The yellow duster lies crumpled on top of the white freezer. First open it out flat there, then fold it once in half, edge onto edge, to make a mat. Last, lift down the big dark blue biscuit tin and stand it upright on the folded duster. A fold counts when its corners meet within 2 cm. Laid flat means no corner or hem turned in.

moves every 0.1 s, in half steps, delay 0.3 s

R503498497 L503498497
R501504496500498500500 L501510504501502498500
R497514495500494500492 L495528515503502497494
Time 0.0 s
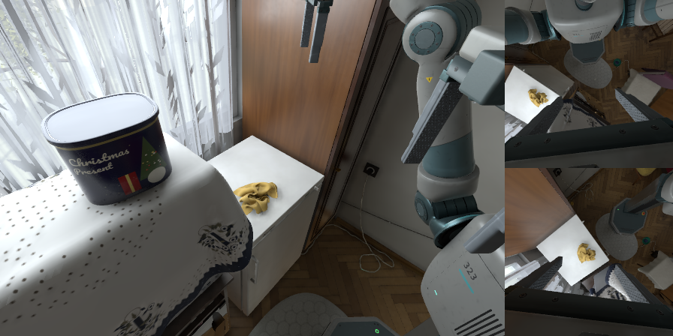C542 R542562444500600500503500400128e592531386 L559560303501600500504500400128e596528235

R488534492500486500500e482500476 L488562538506506494500
R478560491500478500493e469502459 L480598559510508488496e443524507
R470584489500468500500e452508445 L480628578514510483500e427534511
R462600488500462500493e450510445 L483644587519510479495e417542512
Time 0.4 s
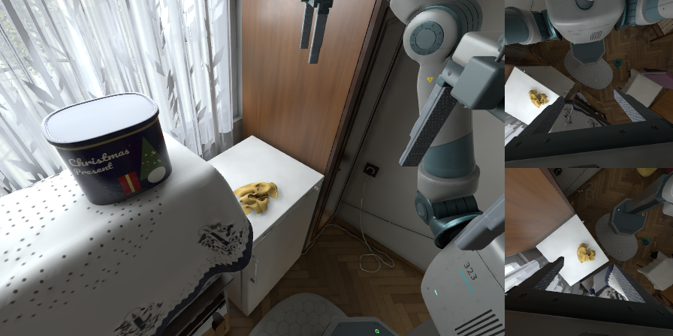C542 R541564444500600500506500400120e592531385 L559564306502600501502501400122e594528235

R460610487502458501500e447516448 L494650592522510477500e413548511
R462612488502456501493e451516455 L506652594524508476494e409554509
R464614487502456501500e446522458 L520652596527506475500e407562511
R464614487499456502492e445524468 L532650598530504472494e405568510
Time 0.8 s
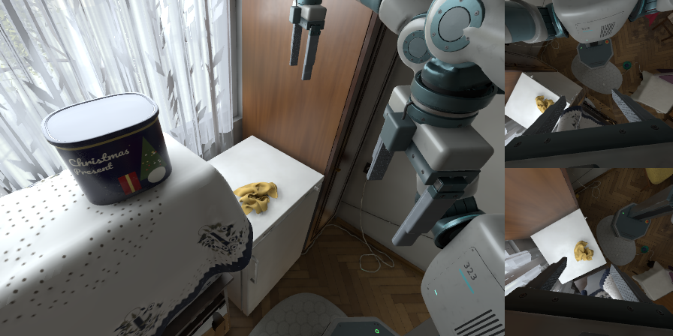C542 R535579442501600500525499403106e585532376 L555585319513599509497509400112e582534237

R462616486499454502500e452524479 L542646601535502469500e402578511
R462618486500454500493e463520491 L549640603538498466493e398588510
R463618484500452500500e457526489 L558632610541492463500e396600512
R465616485502452501492e451530489 L567622615544486459492e393614513
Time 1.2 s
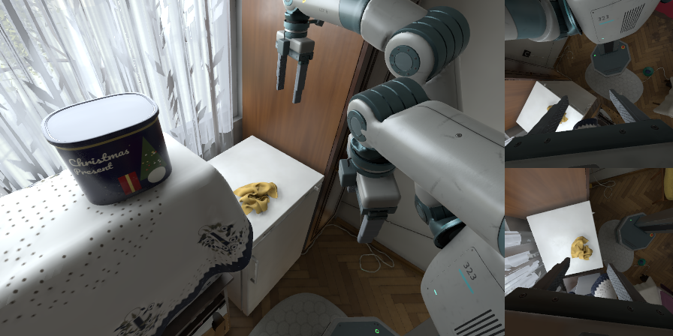C542 R529598441500600500548500413091e577535370 L558610335528593523497524403100e567544239

R465616485502452501500e453530496 L569608620547480456500e393628515
R465616485502452501492 L564594623548474454493e397642516
R467618485499450502500 L552576621548466452500e403652516
R467618485499450502491e455536511 L539558617545462451493
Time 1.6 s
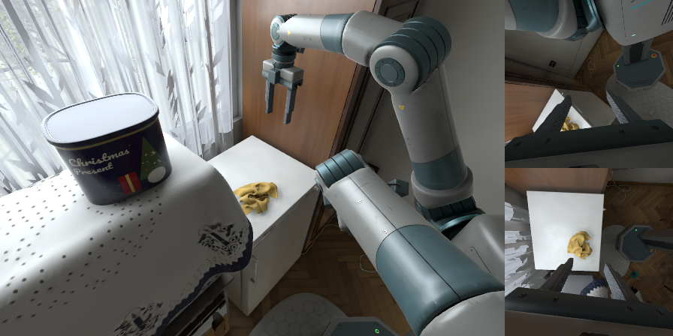C542 R522617439500600500570500429076e571539369 L568631354545578544510545411085e551560241

R469618484499450502500e445542508 L522544610542456452500
R469618484500450500492e441546507 L503536604538452453494
R469618484500448500500e443550509 L481532595535448454500
R471618485500448500492e437558506 L462530587531444455494
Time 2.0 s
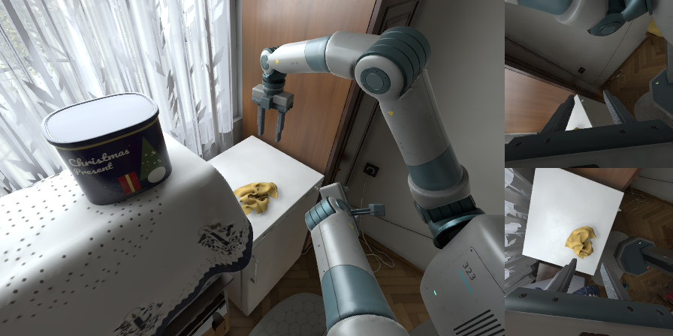C542 R517637437500600500587500451059e565544370 L575643373551551570539558429071e537584244

R473618485499448502500e434566498 L445534577526442456500
R473616485501448503491e432570496 L429540568522440457495
R476614484501448503500e430576489 L415552557518438457500
R476612484502448501492e433580492 L406564546513436458494
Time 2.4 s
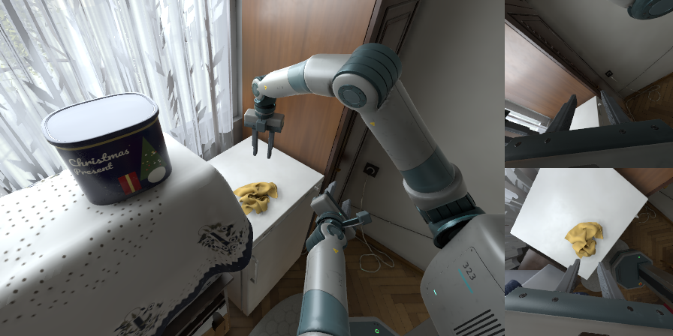C542 R511656435501600499597499478043e555552371 L570648388537526589570555455059e529610247

R479610485500448500500e434584490 L399578535511434459500
R479610485500446500491e436588490 L394592524506434460495
R481608486499446502500e439590487 L391606512502432461500
R481608486499446502493e442594486 L392622498497432461495
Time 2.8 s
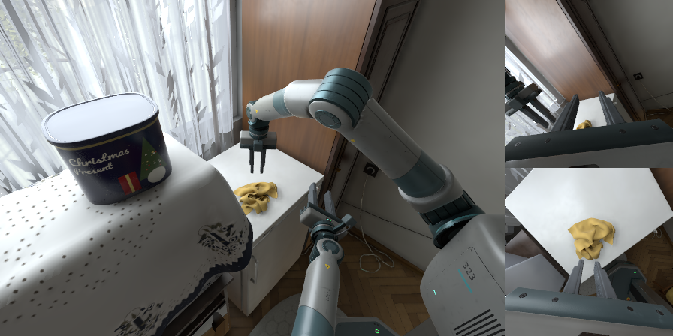C542 R507675432500600500600500507026e545564369 L556658397509513599591538487048e528636249

R483606486499448502500e446598485 L398638485491434462500
R484604484502448501490e449600482 L404652472489434463495
R486600485502450501500e454600479 L416662459484436464500
R490592486502452501500e459594483 L430668449482438465500
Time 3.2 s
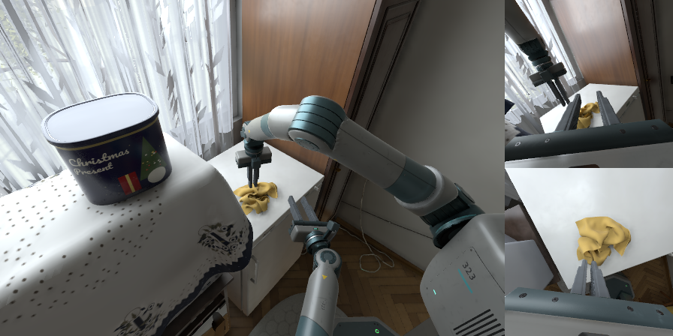C542 R504693430500600499593500536010e536578367 L539676398476515596596518521038e533660252

R493574489499460502500e470578489 L449652448482446469500
R495554490499470502500e479558493 L466622456484458476500
R498532493499482502500e487540496 L483580467490472484500
L491542481
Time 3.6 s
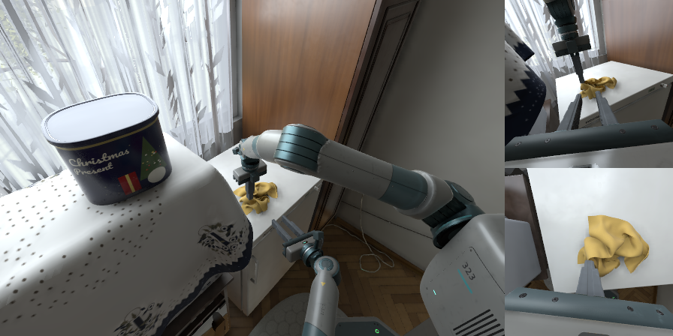C542 R501708428501600500581499559000e530592364 L527702392450530581586503551033e540676254

hold
L499502496498498499500
R503498499
hold
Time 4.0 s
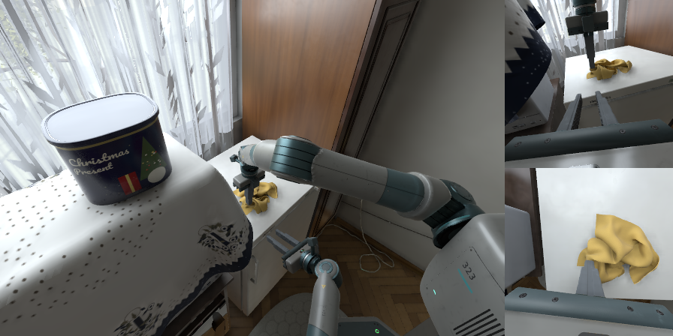C542 R501713428500600500576500565000e528596363 L524713388443537574579500561033e543682256

L503498499
hold
R503496497 L505496497
hold
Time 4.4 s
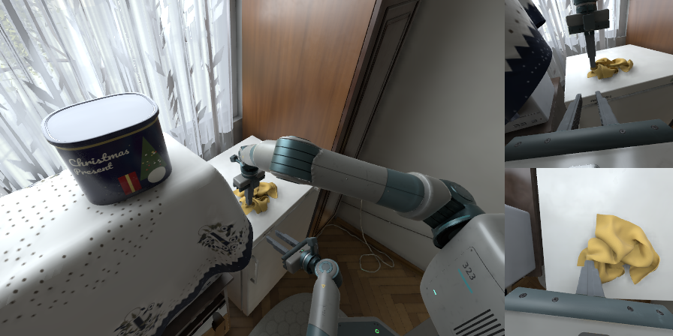C542 R501713428500600500576500565000e528596363 L524713388443538573579500561033e543681256

R503494497
hold
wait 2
R497506484500504500500
R492516472500508500500
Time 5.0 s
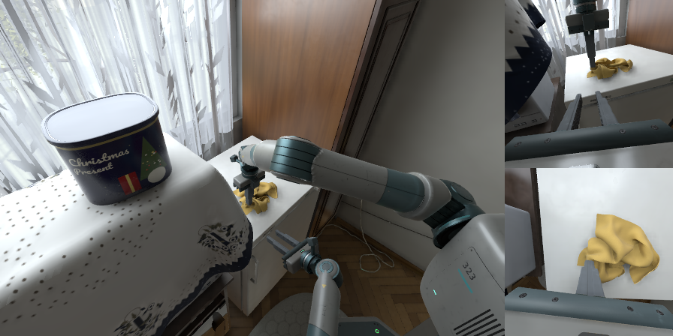C542 R501713428500600500576500565000e528596363 L524713388443538573579500561033e543681256

R490534465500510500500e487544469
R492548470503510499500e482566465
R496552480e483566474
R502548488
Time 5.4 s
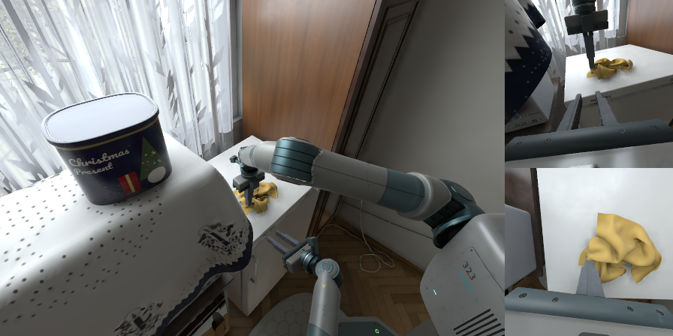C542 R500714425500600500577500563000e527598361 L524713388443538573579500561033e543681256

R510532482499498502500
R516516469499494502500e496520472
R526514451498490499500e498524447
R532514437498486499500
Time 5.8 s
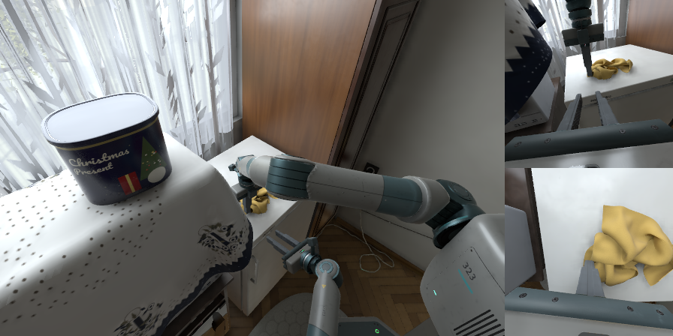C542 R499722423501600501580499560000e526605357 L524713388443538573579500561033e543681256

R537514428498484499500
R540514426498484499500
R535512435497486497500
R528510450497490497500
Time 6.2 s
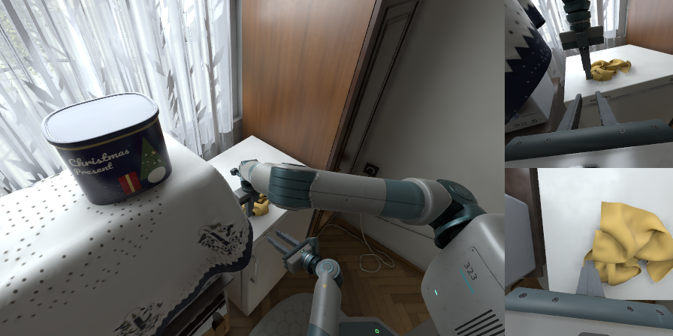C542 R502722416500600502576499565000e526605348 L524713388443538573579500561033e543681256

R518496470498494499500
R509476490499496502510
R495442515504496508508 L499498502
R482410543507496511500 L496496507
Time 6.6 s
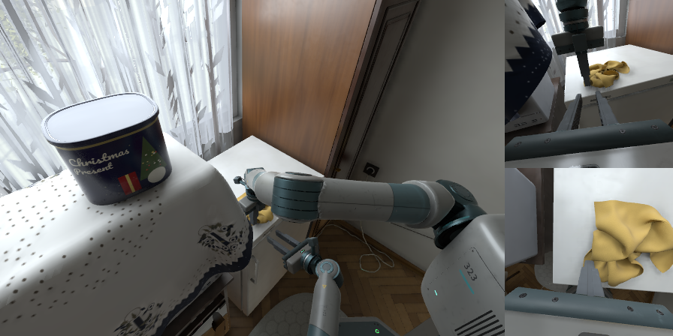C542 R507722407500600502571499570000e528603340 L524712388443538573579500561033e543681256

R467398571512496514506 L488494513500498500500
R458408594514496515512e505460544 L479494521
R446428613514496515500e499478565 L467496532502496501500
R438450623514496515505e493498577 L458496541
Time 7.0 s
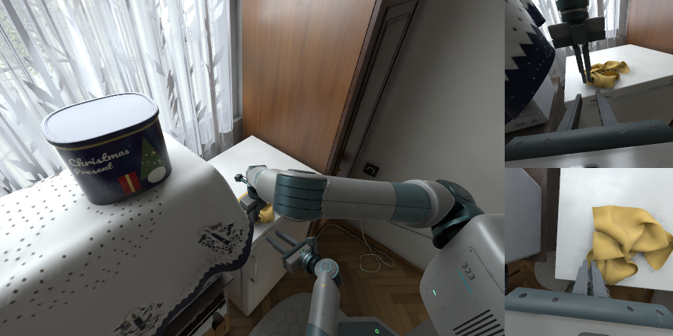C542 R506715409497600504570500572006e529598340 L524713388443538573579500561033e543681256

R435474628516496517500e488518584 L452496546501496503500
R434494630517496518507e487532588 L452494546501496503500
R436518625519496521500 L456494539502496501500
R441536614519496521504 L465494533502496501500
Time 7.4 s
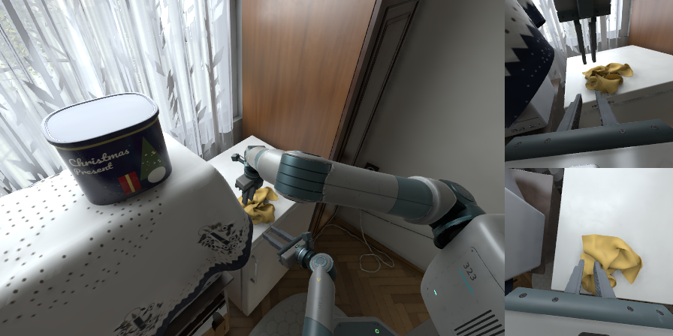C542 R496702428488599511568500573023e529594352 L518712394442537572578500563033e544680262

R457546583517496518500 L474496523
R471546552514498515500 L484496516
R487532523 L491498508
R496516507506500506500 L497496501
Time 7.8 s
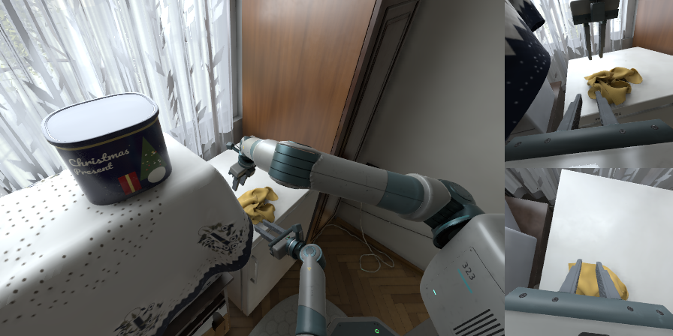C542 R486706448478595520566500575034e527600365 L511712401440536571577500564033e544678268

R502504501
hold
L503498499
hold
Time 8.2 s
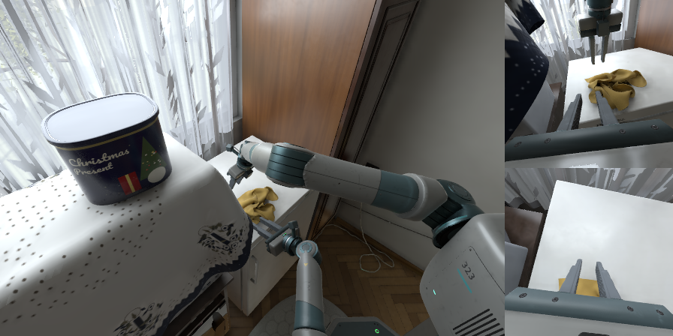C542 R483711453473593525566499575034e526603367 L509712402440536571576500565033e544678269

R502498488500496500500 L502500501
R500500473500490500500 L501504503
R498502447499482502500 L498510508500504500500
R496504425499476502500 L496518513502506501500
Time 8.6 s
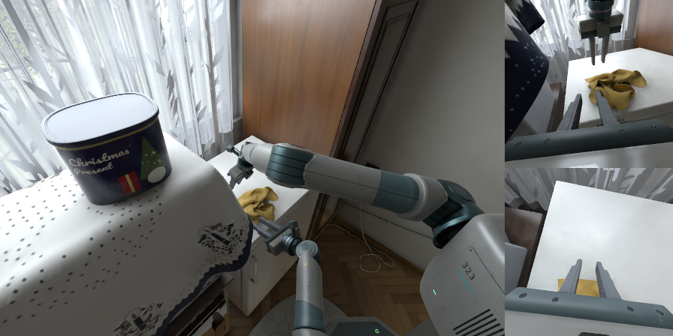C542 R483711453472593525566499575034e526603367 L509712402440536571576500565033e544678270

R497508409499472502500e499494449 L495522517502508501500
R497512403500470500500e494516431 L494526519499508502500
R499522416500474500500e491538434 L493524517499506502500
R499538441500480500500 L494524513
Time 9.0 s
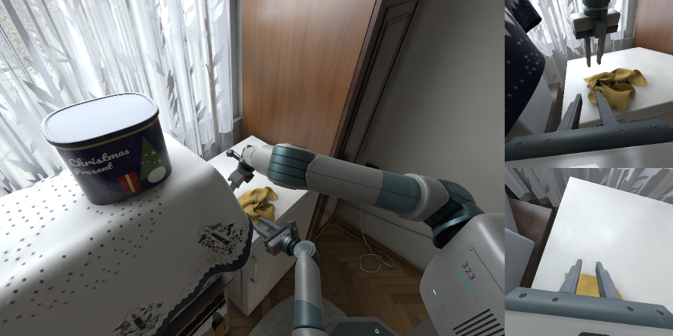C542 R483712445469593522558500581034e527601364 L508714404441536572577500563033e545678270

R500550466 L495524509500502500500
R501550484 L498522508
R504540495498498499491 L500518506500502500491
R504522501 L503510503
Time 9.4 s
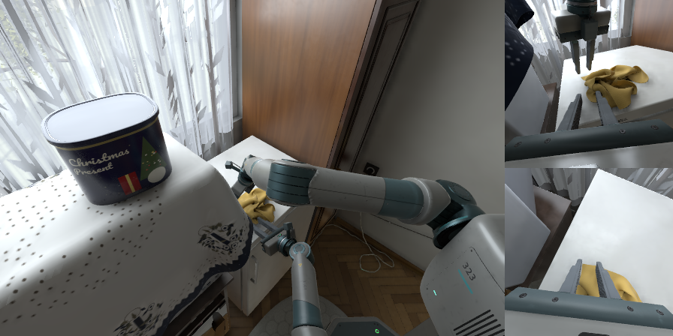C542 R482717432466593518546500589034e525606353 L507719407443536574579500561033e547680273

R506512502498500499490 L506510502500500500483
R506514506498500499490 L506510502
R506514508498500499493 L505510504498500499494
R508514509500500500493 L507510504496500499494
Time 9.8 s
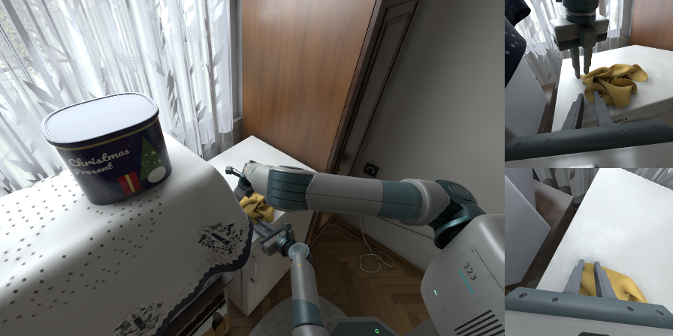C542 R482721432466592517545500589015e525610354 L507720408444534575580500560012e548681274

R506514506498500499495 L507510504
R506514506
L504510501499500497500
hold
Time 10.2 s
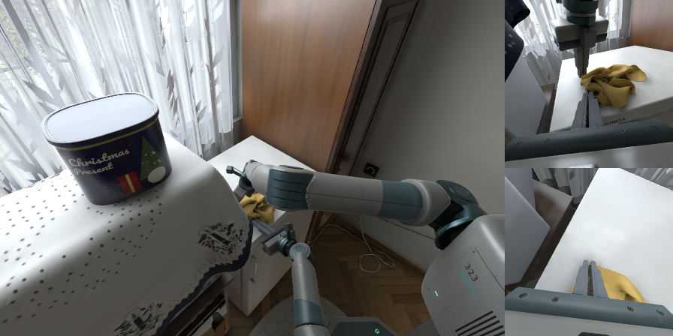C542 R482721433466592517545500589002e525610354 L508720409443534575580500560002e549681274

hold
hold
hold
hold
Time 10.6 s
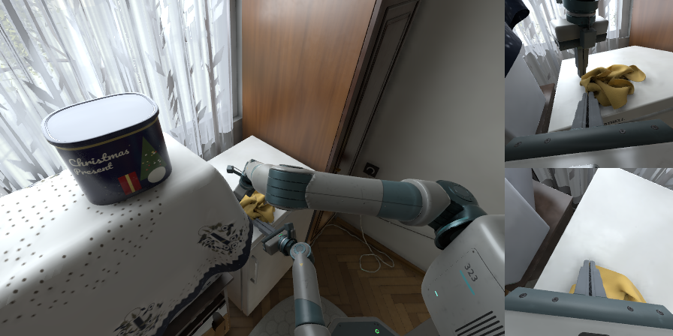C542 R483721433466592517545501589002e525610355 L508720409443534575580500560002e549682275

R505498504501502498500 L501498498
R505478504501506498500 L501480498500498500500
R500442506501510498500 L499446497501496503500
R496402507500514500500e513440485 L499410496505494506500
R492374506500516500500e516430482 L500382492508494507500
R488364511500518500500e517432484 L501374490508494507500
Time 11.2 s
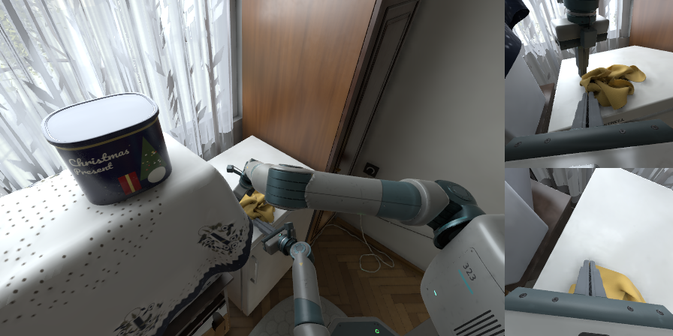C542 R483720434467593517546500589002e525609355 L508719409443534575580500561002e548681275

R481366515500518500500e517444486 L496372492510494509500
R474368521500518500500e515454492 L494374492510494509500
R469370524500518500500e514462496 L492372491510492509500
R467372525500518500500e511468504 L493370489510492507500
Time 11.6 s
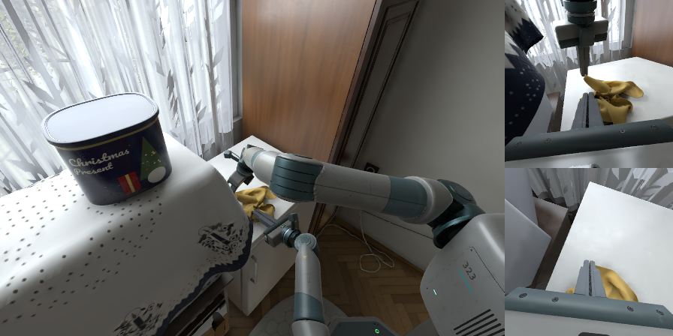C542 R481699436468593520555501584002e528596351 L508699408439529574577501563002e544673273

R464372527502516501500 L493370487510494507500
R461374530502516501500 L492370485510494507500
R458376533502516501500 L491372482508494509500
R454378534500516500500 L491372482508494509500
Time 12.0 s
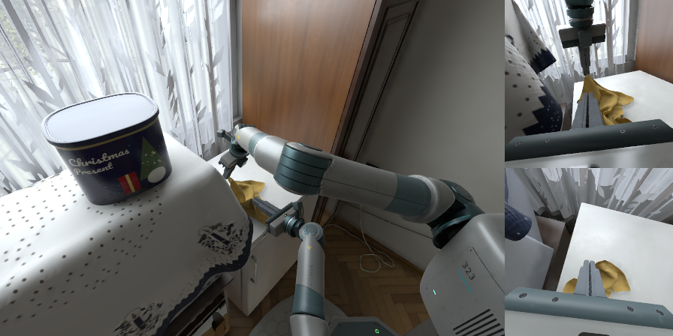C542 R475678440471593523563501578002e530590351 L506679407435522573575500566002e540666273

R451380535500514500500 L491374482508494509500
R451382537500514500500 L489374482510492507500
R449384536501514503500 L489376482510494507500
R451390537501512503500 L489382482508494507500
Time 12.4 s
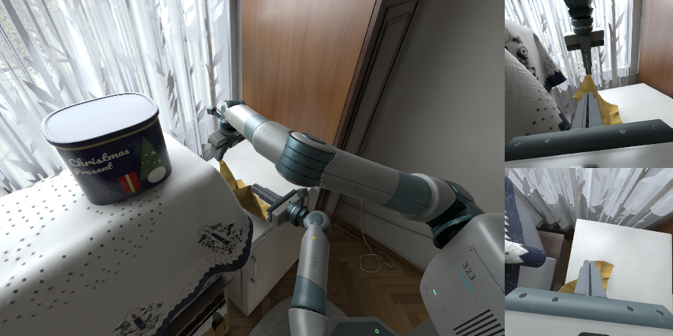C542 R467659445473593526569500572002e531587356 L504659405432516571573501569002e537656273

R457410531501510503500 L493402483506496506500
R470432522500508500500 L496428486505496506500
R484460512 L499458491
R492478504
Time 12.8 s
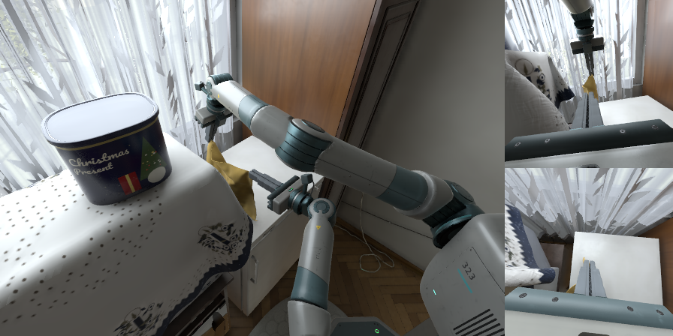C542 R459642452475593528574500567002e532586368 L502640402429511570570500571002e534647272

L501490496
R503496499501500503500
hold
hold
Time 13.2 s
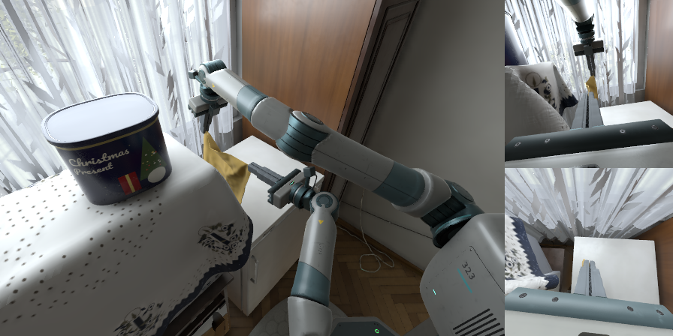C542 R456637453476593528575500566002e533586374 L501635401428509569570500572002e534644272

R503496497
hold
hold
hold
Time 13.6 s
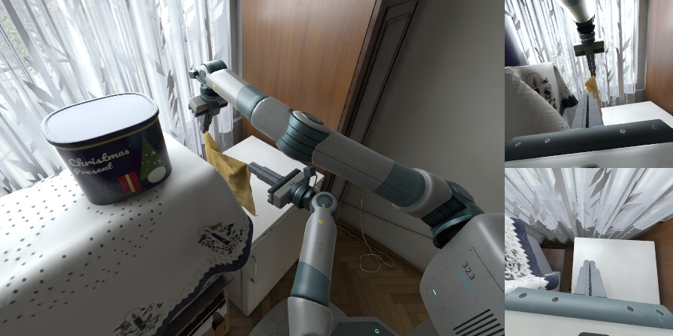C542 R456637454475593528575500566002e533586374 L501635401428509569570500572002e534644272

hold
hold
hold
hold
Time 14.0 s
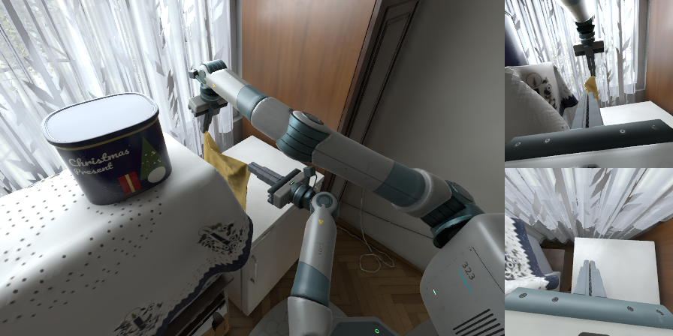C542 R456637454475593528575500566002e533586374 L501635401428509569570500572002e534644272

hold
hold
hold
hold
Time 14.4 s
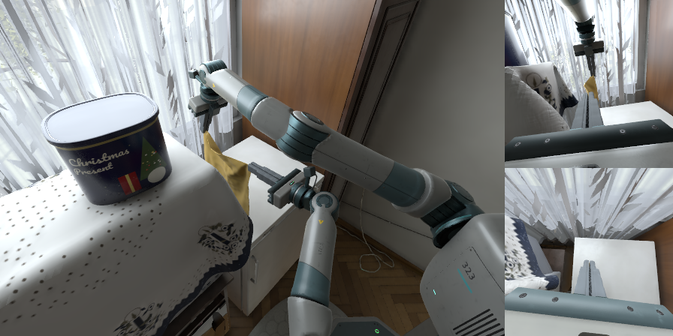C542 R456637454475593528575500566002e533586374 L501635401428509569570500572002e534644272

hold
hold
hold
hold
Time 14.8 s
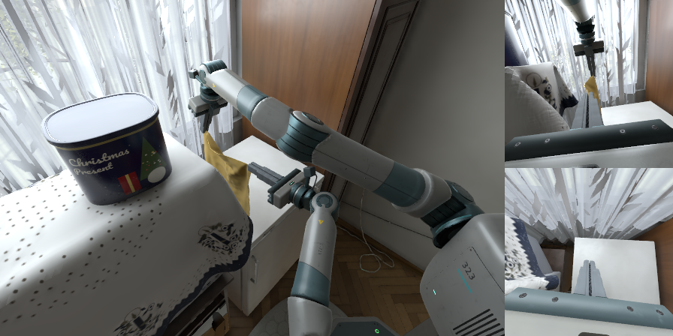C542 R456637454475593528575500566002e533586374 L501635401428509569570500572002e534644272

hold
hold
hold
hold
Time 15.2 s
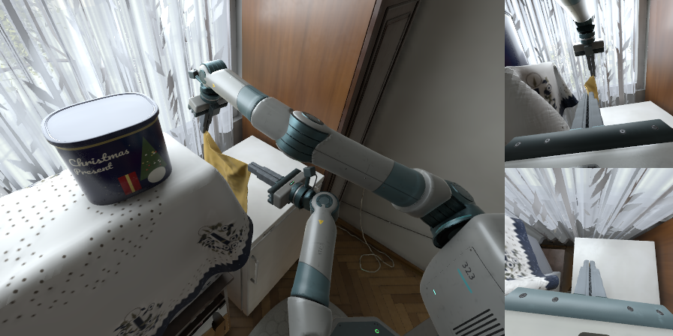C542 R456637453475593528575500566002e533586374 L501635401428509569570500572002e534644272

hold
hold
hold
hold
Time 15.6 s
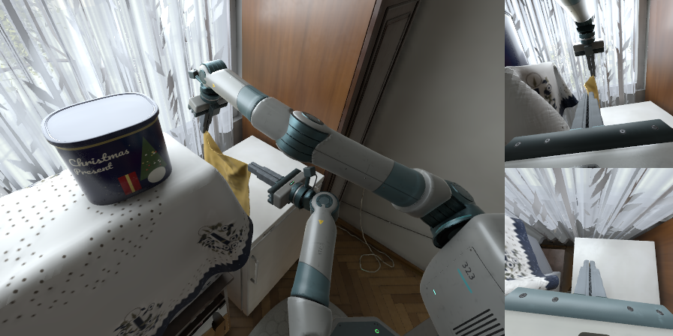C542 R456637453475593528575500566002e533586374 L501635401428509569570500572002e534644272

hold
hold
hold
hold
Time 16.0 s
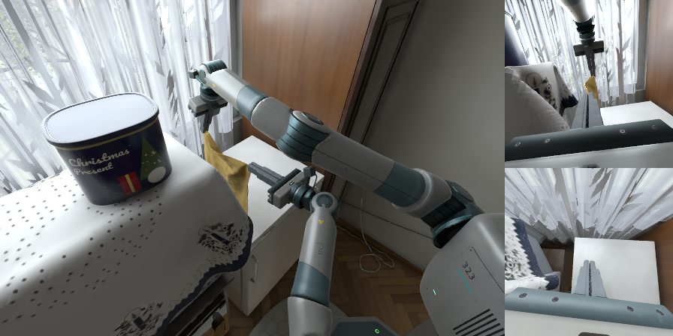C542 R456637454475593528575500566002e533586374 L501635401428509569570500572002e534644272

hold
hold
hold
hold
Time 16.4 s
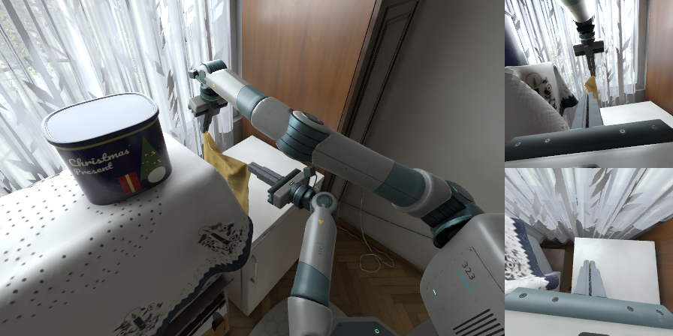C542 R456637454475593528575500566002e533586374 L501635401428509569570500572002e534644272

hold
hold
hold
hold
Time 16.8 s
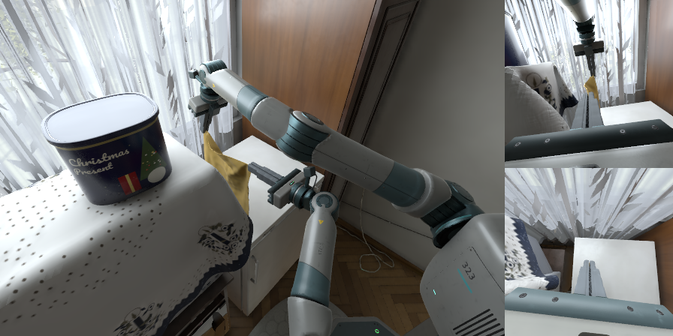C542 R456637454475593528575500566002e533586374 L501635401428509569570500572002e534644272

R516496509500502500500 L513496506502506501500
R577494564500506500500 L566496556504534501500
R650494631500512500500 L628496613505566504500
R714496686500516500500 L685500665505590504500
R746504713500518500500e554448609 L716502689507600504500
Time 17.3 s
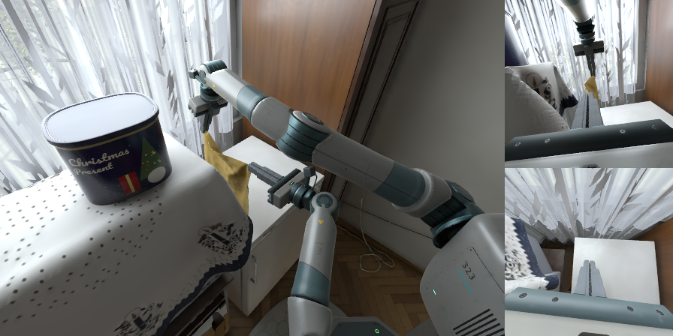C542 R457637454475593528576500566002e533585374 L502635402430509570571500571002e534644272

R701508669e549464599 L679506650505584504500
R622510599501508498500 L609506586
R544574528 L539572523494526498500
R496662486 L495664488485510495500e509568492
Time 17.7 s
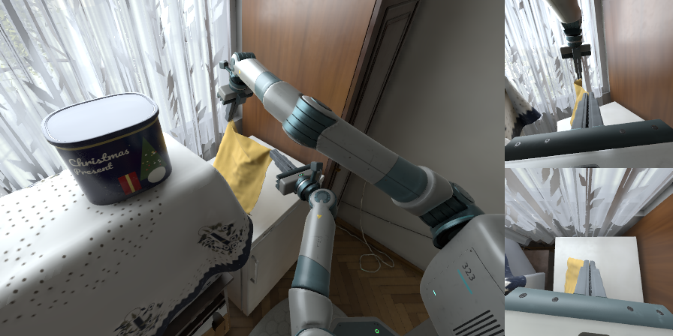C542 R488637483477593530580501559002e541576387 L529636428468505595595500532002e537642282

R464736460 L466738466476504495500e509596478
R442764444500498500500 L449766455472500495500e510602468
R424734428500496500500 L432734441473478494500e516608463
R410684411500492500500 L419686424477448493500e532624472
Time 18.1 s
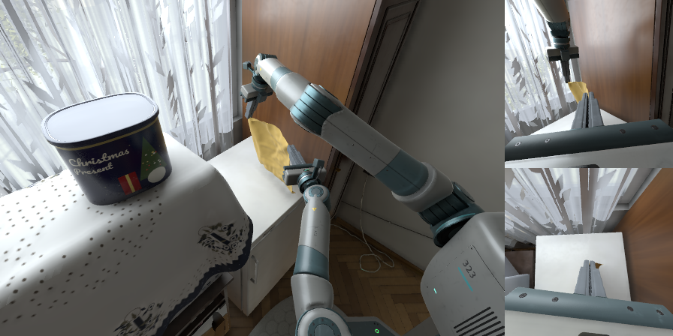C542 R497652490478593530582500558002e537584388 L536650433483509598599500517002e538649281

R398642397500492500500 L412646412479424493500
R383630384499490502500 L397634394480414492500
R369636375499490502500 L385634386480418490500
R368630379499490502500 L383628390483436488500
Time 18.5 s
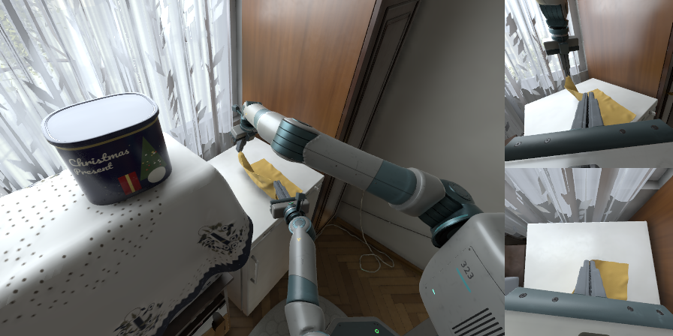C542 R484689479478593530580500560002e529602381 L525687425470523593595499531002e542668276

R381614390499492502500 L394610402487456490500
R416580419499494502500 L424578428492474493500
R455548450499496502532 L458548453497486497532
R481524475 L482526476498494499500
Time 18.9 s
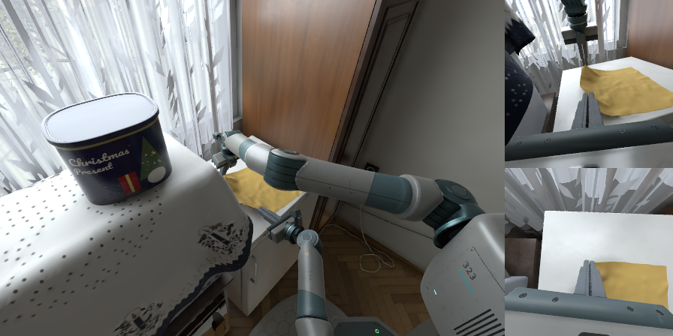C542 R463710460477593529577500564002e524621373 L508709408438534571575500566002e548681274

R492510487 L493512487
R495502490 L493504489
R496494492 L493496489
R495480490 L493480489
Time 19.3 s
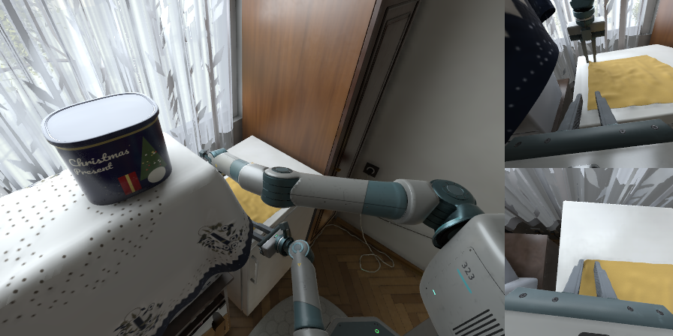C542 R455719452476593528576500565034e524628371 L500717401433537565570500572034e549683272

R495466490 L495466490
R497468491 L496468492
hold
hold
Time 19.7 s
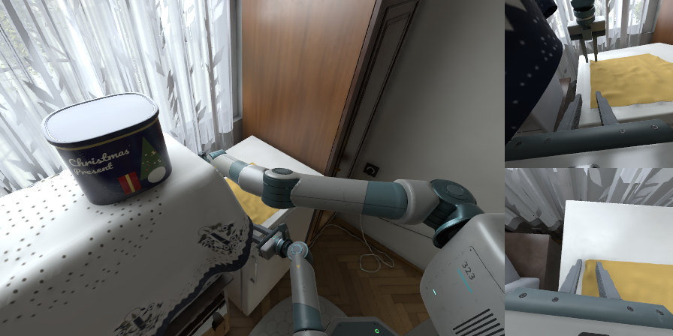C542 R454718451475593528575500566034e524627370 L498717399433537564569500572034e548682271

R503494499
hold
hold
hold
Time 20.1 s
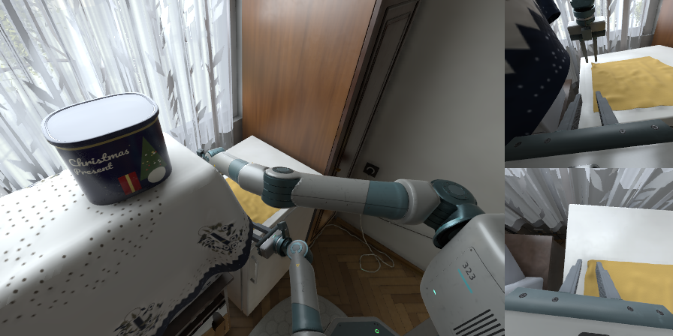C542 R453715450475593528576500566034e524626370 L498714399433538564569500572034e547681270

hold
R503496497
hold
hold
R502502501502498501500 L508502500500506500500
